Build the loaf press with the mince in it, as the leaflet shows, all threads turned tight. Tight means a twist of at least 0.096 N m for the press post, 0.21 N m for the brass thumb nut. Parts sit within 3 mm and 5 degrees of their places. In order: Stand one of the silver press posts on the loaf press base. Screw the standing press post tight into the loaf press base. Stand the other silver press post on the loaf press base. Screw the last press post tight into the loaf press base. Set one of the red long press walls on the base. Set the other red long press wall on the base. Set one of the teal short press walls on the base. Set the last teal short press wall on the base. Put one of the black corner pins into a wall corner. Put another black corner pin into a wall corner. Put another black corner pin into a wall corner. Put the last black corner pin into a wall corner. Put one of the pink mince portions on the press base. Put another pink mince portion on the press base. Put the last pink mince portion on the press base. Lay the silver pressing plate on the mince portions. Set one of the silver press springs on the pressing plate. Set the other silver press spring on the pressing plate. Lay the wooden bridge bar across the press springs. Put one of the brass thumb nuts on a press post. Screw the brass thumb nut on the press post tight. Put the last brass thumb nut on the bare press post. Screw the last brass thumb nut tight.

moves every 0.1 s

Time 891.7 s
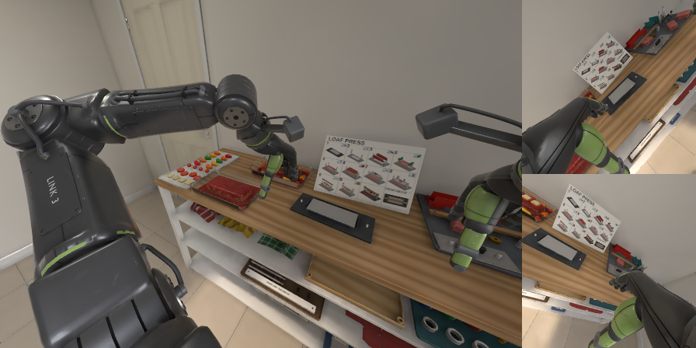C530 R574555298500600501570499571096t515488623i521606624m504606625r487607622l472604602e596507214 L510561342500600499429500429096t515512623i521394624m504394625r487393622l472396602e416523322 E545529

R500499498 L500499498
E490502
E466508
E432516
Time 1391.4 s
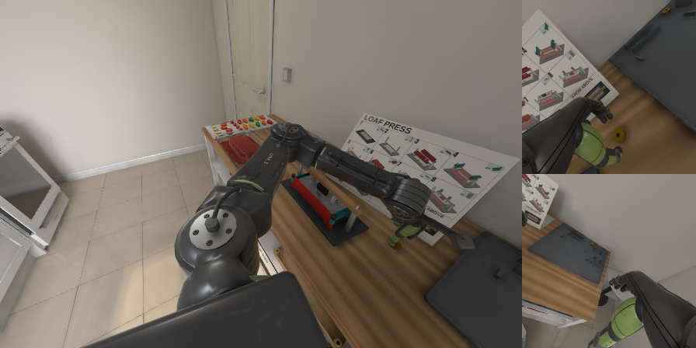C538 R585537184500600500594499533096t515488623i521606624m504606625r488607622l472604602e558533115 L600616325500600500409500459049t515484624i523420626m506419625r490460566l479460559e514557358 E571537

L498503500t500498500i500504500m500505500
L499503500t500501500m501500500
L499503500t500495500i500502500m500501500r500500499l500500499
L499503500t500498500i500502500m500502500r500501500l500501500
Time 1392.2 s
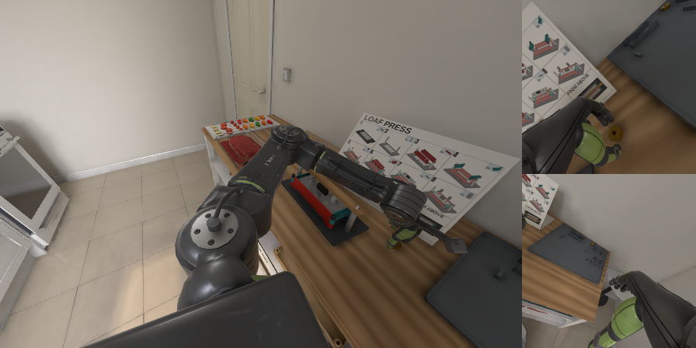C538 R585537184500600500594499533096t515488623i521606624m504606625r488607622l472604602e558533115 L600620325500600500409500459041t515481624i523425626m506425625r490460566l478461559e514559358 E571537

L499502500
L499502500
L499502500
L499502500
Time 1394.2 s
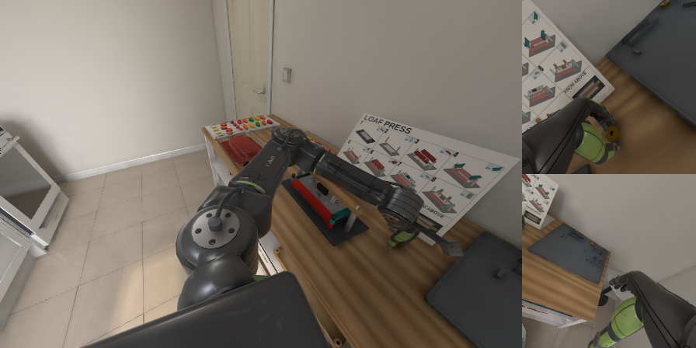C538 R585537184500600500594499533096t515488623i521606624m504606625r488607622l472604602e558533115 L600622325500600500409500459023t514475624i524436626m506437625r490460564l479461558e514560358 E571537

Li499506498m500503498r500500497
Lr500500497l500500498
Lm500503499r500500497l500500498
hold
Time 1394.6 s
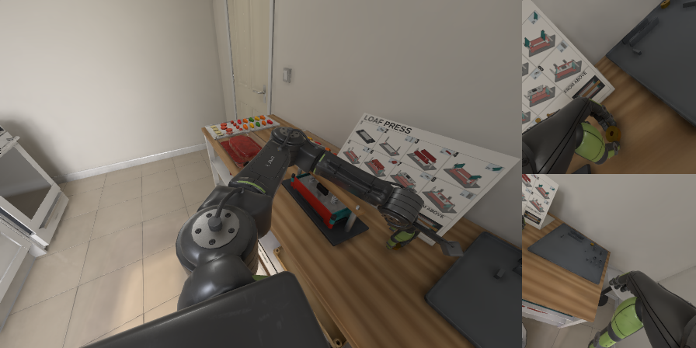C538 R585537184500600500594499533096t515488623i521606624m504606625r488607622l472604602e558533115 L600622325500600500409500459023t514475625i524437625m506437625r490460560l479460555e514560358 E571537

Lt502491498i499505499r500500497l500499498
hold
Lr500499498l500499498
hold
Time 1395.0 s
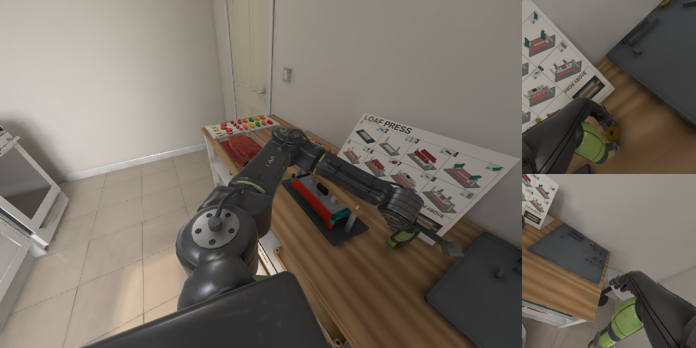C538 R585537184500600500594499533096t515488623i521606624m504606625r488607622l472604602e558533115 L600622325500600500409500459023t515475624i524436626m506437625r491459558l479459553e514560358 E571537

hold
L499490500r499499499l500499499
L498481502500499500500
L494471511500494500500
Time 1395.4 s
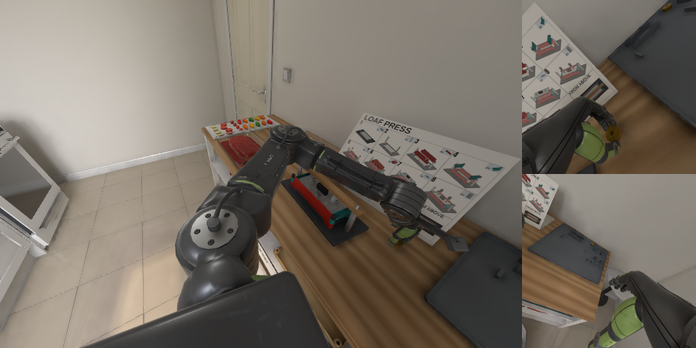C538 R585537184500600500594500533096t515488623i521606624m504606625r488607622l472604602e558533115 L599617326500600500410500457023t515475624i524436626m506437625r490458557l478458552e513559358 E571537

L489466522500489500500e487485504
L484465533500483500500t502490498i499507498r500499499e481485506
L480467542500478500500t502489498m500504499e478488506
L477470547500476500500t502488497i498508497r500499499e478491505
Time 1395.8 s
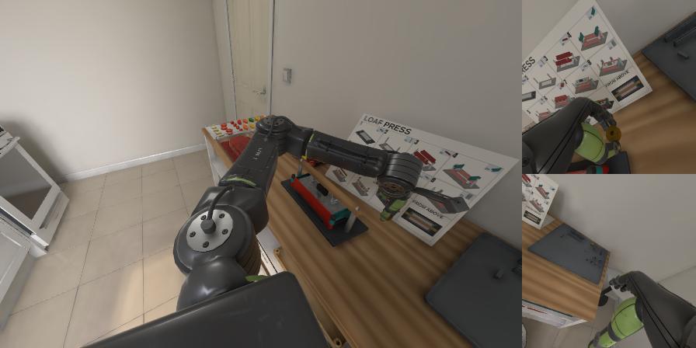C538 R585537184500600500594499533096t515488623i521606624m504606625r488607622l472604602e558533115 L592603341500600500424500434023t515474624i524437626m506437625r490458556l478458551e506553360 E571537

L477472548500475500500m500504498e480493504
L477473548500475500500e482493503
L477475548500474500500i499508498e485494502
L476475548501474500500
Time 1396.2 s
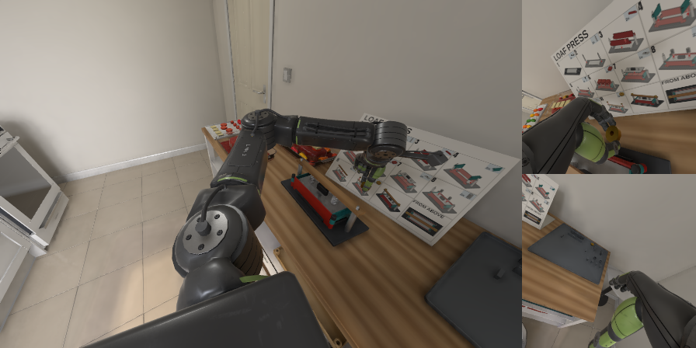C538 R585537184500600500594499533096t515488623i521606624m504606625r488607622l472604602e558533115 L582592362500600499454500411023t515474624i524437625m506437625r490457556l478458551e497550362 E571537

L476475548501475500500
L477476548501475501500
L478478545501476501500
L482482536501481500500
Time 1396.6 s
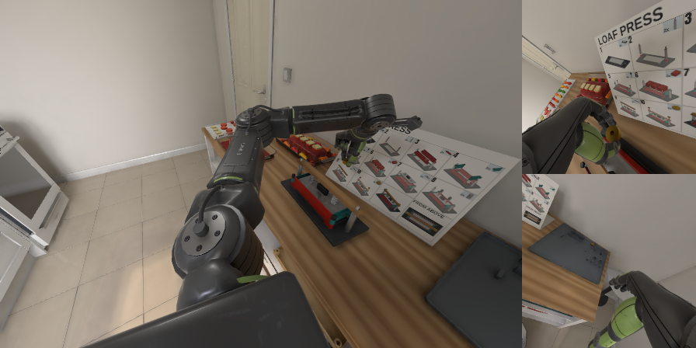C538 R585537184501600500594499533096t515488623i521606624m504606625r488607622l472604602e558533115 L572583381500600500489500401023t515474624i524437626m506437625r490457556l478458551e494549362 E571537

L487487527501486500500
L493493514500492500500
hold
hold
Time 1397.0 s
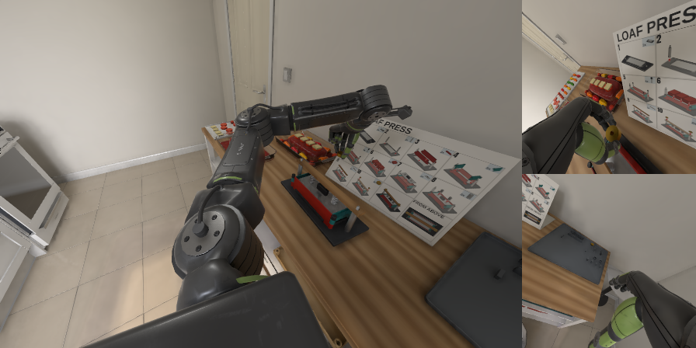C538 R585537184501600500594499533096t515488623i521606624m504606625r488607622l472604602e558533114 L570581387500600499499499400023t515474624i524437626m506437625r490457556l478458551e494549362 E571537

hold
hold
hold
B500501505
L499498500 B499504519
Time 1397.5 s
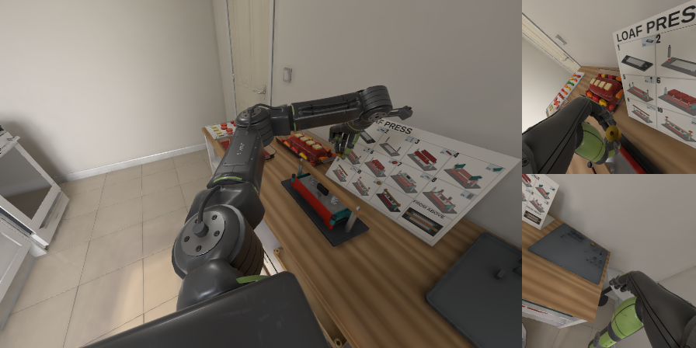C538 R585537184500600500594499533096t515488623i521606624m504606625r487607622l472604602e558533115 L570581387500600500499500400023t515474624i524437626m506437625r490457556l478458551e494549362 E571537

B499509537
B498512549
B498512549
B498509539
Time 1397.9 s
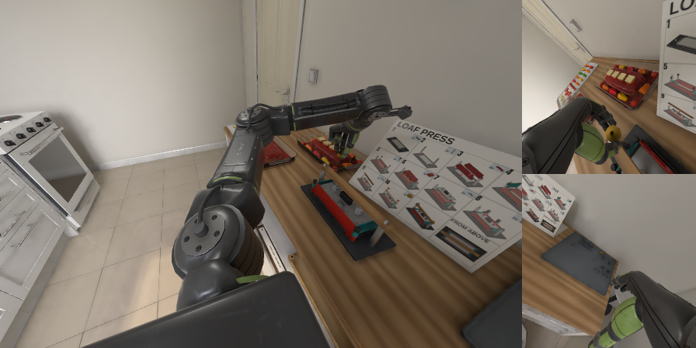C538 R585537184500600500594500533096t515488623i521606624m504606625r488607622l472604602e558533114 L570581387500600500499500400023t515474624i524437626m506437625r490457556l478458551e494548361 E571537

B500505522
hold
hold
hold
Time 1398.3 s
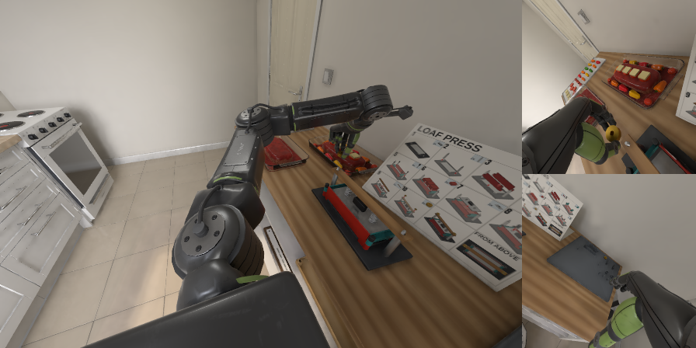C538 R585537184500600500594499533096t515488623i521606624m504606625r488607622l472604602e558533114 L570581386500600500498500400023t515474624i524437626m506437625r490457556l478458551e494548361 E571537

Li498509497m500503499l500500499
hold
L498500501
hold
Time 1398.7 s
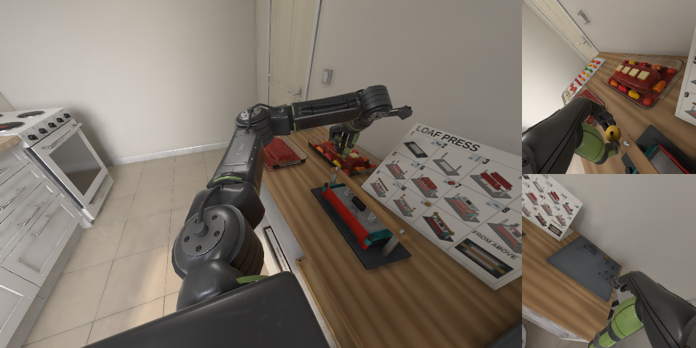C538 R585537184500600500594499533096t515488623i521606624m504606625r488607622l472604602e558533114 L570581387500600500499500400023t515475624i524437625m507437625r490457556l478458551e494549361 E571537

hold
L500505497
L499513497
L499516498
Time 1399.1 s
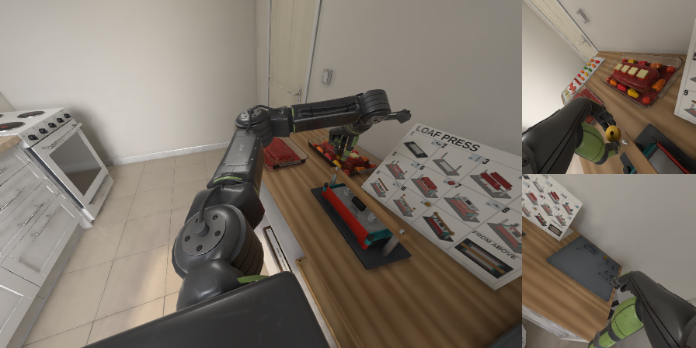C538 R585537184500600500594499533096t515488623i521606624m504606625r488607622l472604602e558533115 L570584387500600500499500400023t515475624i524437625m507437625r490457556l478458551e494550362 E571537

L499515499501500500500
L499509499
L499502499
Lt501490498i499507498m500502500
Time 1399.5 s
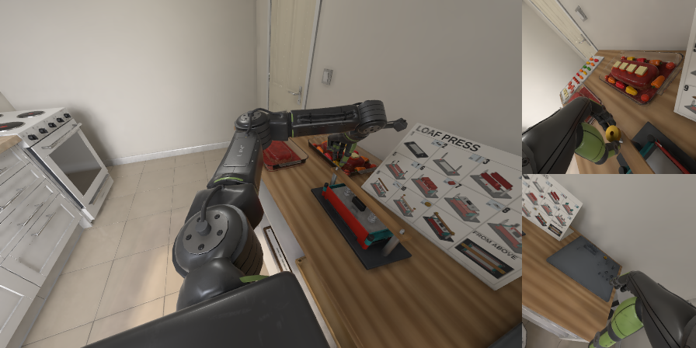C538 R585537184500600500594499533096t515488623i521606624m504606625r488607622l472604602e558533114 L570588386500600500499500400023t515475624i524437625m507437625r490457556l478458551e493551362 E571537

Lt501492498m500501500
Ll501500501
hold
Li499506498
